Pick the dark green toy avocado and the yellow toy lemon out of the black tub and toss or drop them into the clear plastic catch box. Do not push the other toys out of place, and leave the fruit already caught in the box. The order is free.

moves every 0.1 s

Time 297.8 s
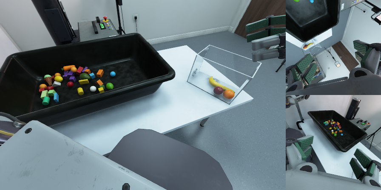C549 R571541331422553535543505590112e634582243 L422495387560555559453465581112e365545300

R500499499 L501498498
R500496498 L501496498
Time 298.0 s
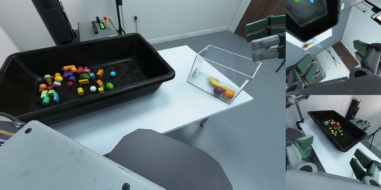C549 R571541331422553535543505590112e634582243 L422495386560555559453465581112e365545300

R501490498e500491501 L500490498e500490500
R501481498e499483501 L500481498e500482500
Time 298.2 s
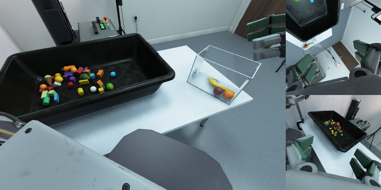C549 R571540330422553534543505590112e634583243 L422494386560555558453465581112e365545299

R501474499e499476502 L500473498e500473499
R500472499e499475503 L501470498e499469497
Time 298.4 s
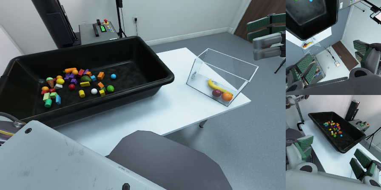C549 R572539331422553535543505590112e634583244 L422493386560555558453465581112e365545299

R500474498e500476502 L501474499e500473498
R500478498e500479501 L500478499e500479500
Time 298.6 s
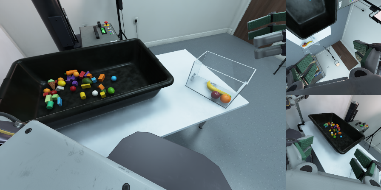C549 R571538330422553535543505590112e634582244 L422493387560555558453465581112e365543299

R501481499e499481500 L500480499e500481500
R501481499e499481499 L501480498e500482501
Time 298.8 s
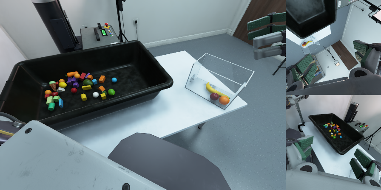C549 R572539331422553534543505590112e634582244 L422493387560555558453465581112e365544299

R500485498e500484498 L501485498e501488504
R500493498 L501493498
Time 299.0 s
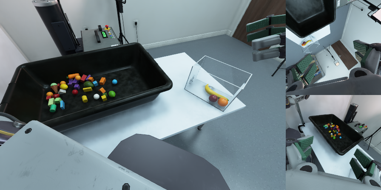C549 R571540330422553535543505590112e634583243 L422495387560555559452465581112e365545300

hold
hold
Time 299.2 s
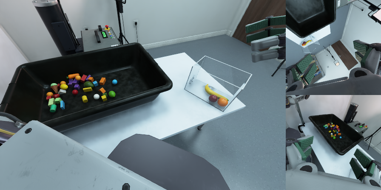C549 R571541330422553534543505590112e634582243 L422495387560555559453465581112e365545300

hold
hold
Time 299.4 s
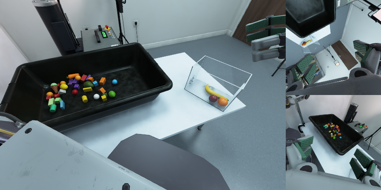C549 R571540330422553534543505590112e634582243 L422495386560555559453465581112e365545300

L499505500501502503500
L498515504502505506500
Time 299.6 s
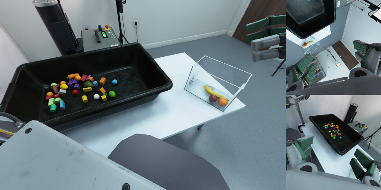C549 R571540330422553535543505590112e634582243 L422497387559556558455463582112e365545300

L497528510503509509500
L496536514504512512500
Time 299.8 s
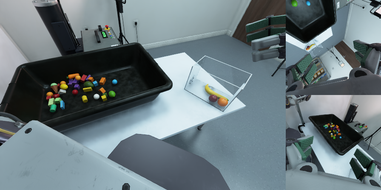C549 R571540330422553535543505590112e634582243 L421504390559559555465458584112e365549301

L495542515504514515500
L494543515505515516500
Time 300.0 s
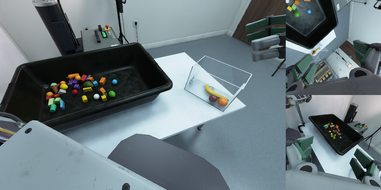C549 R571540330422553534543505590112e634582243 L420514394558564550479452585112e366552303

L494544514505516516500
L494543514505515516500
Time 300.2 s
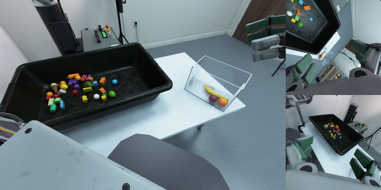C549 R571540330422553535543505590112e634582243 L419523397556569546496447585112e367556304

L495542514504515517500
L494542513504515517500
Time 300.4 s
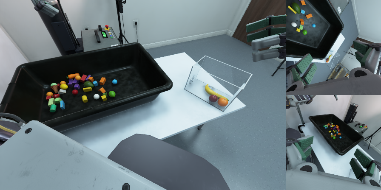C549 R571540330422553535543505590112e634582243 L417533400553574542512445582112e367557304

L494541512505515517500
L494542512505515516500
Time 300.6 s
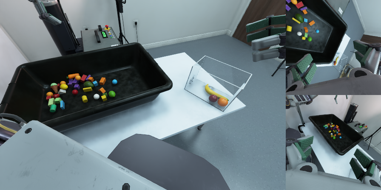C549 R571540330422553535543505590112e634582243 L416543404548579539528444578112e367558304

L493542512505515516500
L493543512504516516500
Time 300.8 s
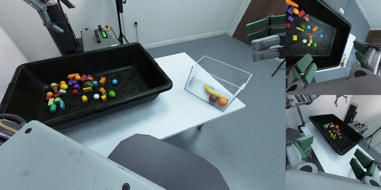C549 R571540330422553535543505590112e634582243 L415552407543583536544446572112e367560304

L493543512504516517500
L493543511505515517497
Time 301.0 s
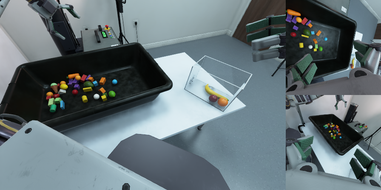C549 R571540330422553535543505590112e634582243 L413560409539586534555449566112e367559304

L493545511505515516500
L492546510505516516500
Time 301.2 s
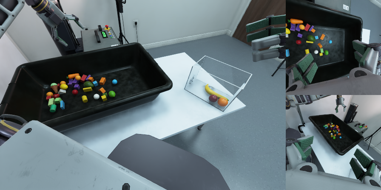C549 R571540330422553535543505590112e634582243 L411573413531589533571456554109e367560304

L491547510505516516500
L491549509504515516500e499498498
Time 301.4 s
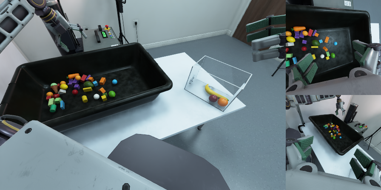C549 R571540330422553535543505590112e634582243 L409583415524591533582463543109e368561304

L490550508504515515500e500500500
L490550507504515515496e503514502
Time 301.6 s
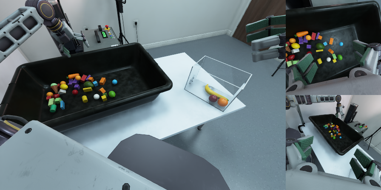C549 R571541330422553535543505590112e634582243 L407595417517593532590472532109e367561304

L490551506504514514500e504521502
L490551505504513513494
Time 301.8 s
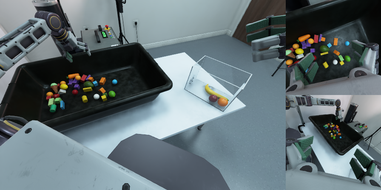C549 R571540330422553535543505590112e634582243 L405606419512594533596480521103e368565304

L489551503503512512500
L488551501502512512497
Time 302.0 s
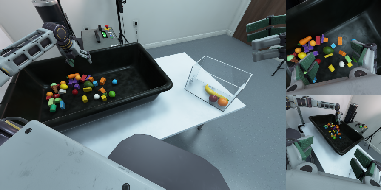C549 R571540330422553535543505590112e634582243 L403618420507594534599489512100e368568304

L488551498502511511500
L488549496501510509500
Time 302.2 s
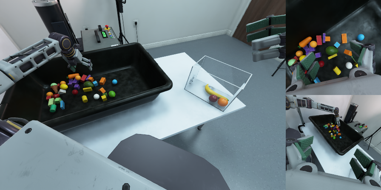C549 R571540330422553535543505590112e634582243 L400630420502594534600497503099e369571303

L489543493501508507500
L490536492500506506496
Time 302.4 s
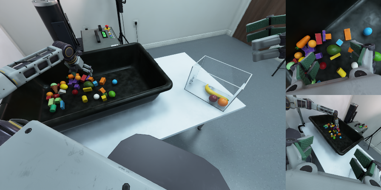C549 R571540330422553535543505590112e634582243 L398637419500594534600500498099e369573302

L493524493500504504500
L496514495500502502500
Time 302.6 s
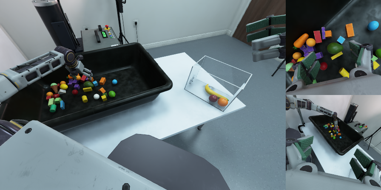C549 R571540330422553535543505590112e634582243 L396644417498594534600504495095e369575302

L498505496
L499502497500500501500
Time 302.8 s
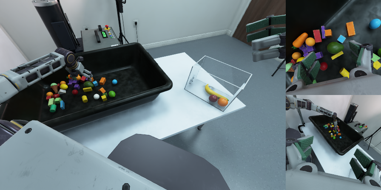C549 R571540330422553535543505590112e634582243 L396645417498594534600504494095e369575301

hold
L500499498
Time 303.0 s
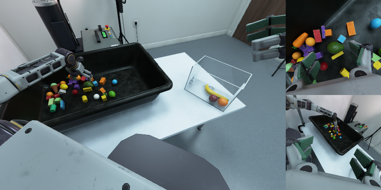C549 R571540330422553535543505590112e634582243 L396646417497594534600505494095e369575302

hold
hold
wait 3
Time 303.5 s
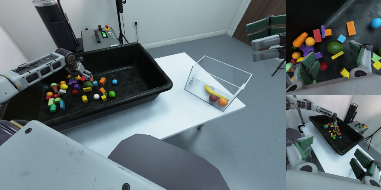C549 R571540330422553535543505590112e634582243 L396646417497594534600505494095e369575302

L500496497
L500495497
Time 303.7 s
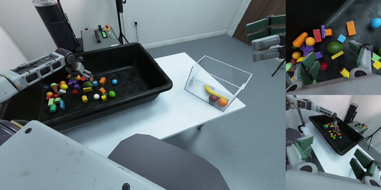C549 R571540330422553535543505590112e634582243 L396646417497594534600505494095e369575301

hold
hold
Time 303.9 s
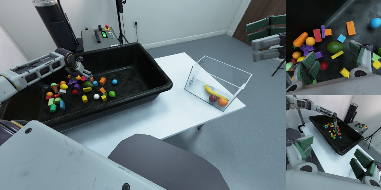C549 R571540330422553535543505590112e634582243 L396645417497594534600505494095e369574301

hold
L500502500499503500500
L500507502498506501497
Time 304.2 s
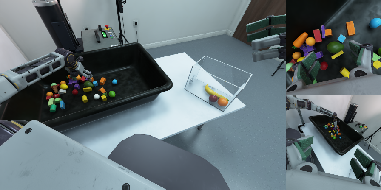C549 R571540330422553535543505590112e634582243 L396645417497594534600505494095e369575302

L501514505497510503500
L501518507497513503500
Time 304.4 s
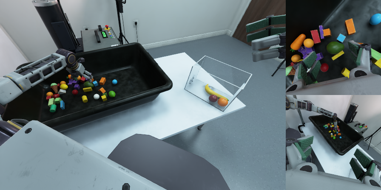C549 R571540330422553535543505590112e634582243 L396648418498595532599506488092e371579303

L501522507497512503500
L501523505497510503500
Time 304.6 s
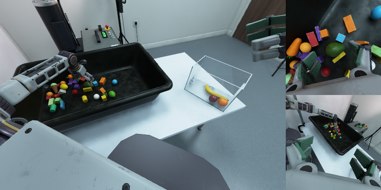C549 R571540330422553535543505590112e634582243 L396654420500596529597508476092e375584306

L502520502
L500515500500502501500
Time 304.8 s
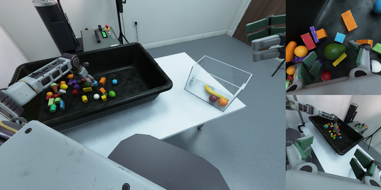C549 R571540330422553535543505590112e634582243 L397659421500596527595508471092e377587307

L500512499
L500511499
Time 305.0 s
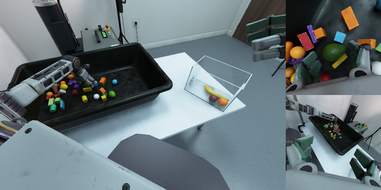C549 R571540330422553535543505590112e634582243 L396662421500596527595509470092e378588307

L500512499
L500511499
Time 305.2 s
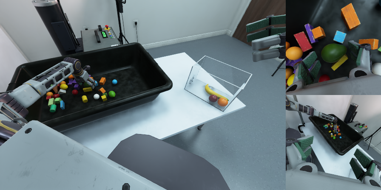C549 R571540330422553535543505590112e634582243 L396666421500596527595509470092e379590308

L500507499
L500503499
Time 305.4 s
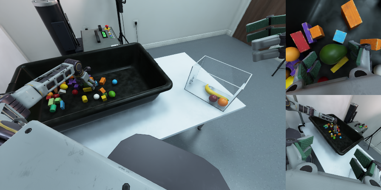C549 R571540330422553535543505590112e634582243 L396668421500596527595509470092e380591308

hold
hold
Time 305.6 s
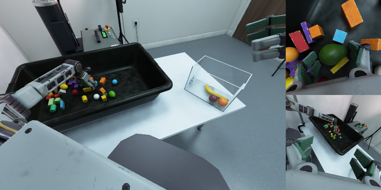C549 R571540330422553535543505590112e634582243 L396668421500596527595509470092e380591308

L500498498500500500476
hold
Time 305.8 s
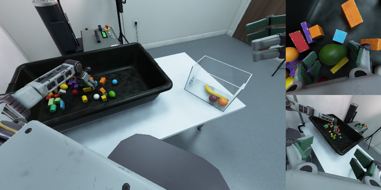C549 R571540330422553535543505590112e634582243 L396668421500596527595509470090e380591308

hold
hold
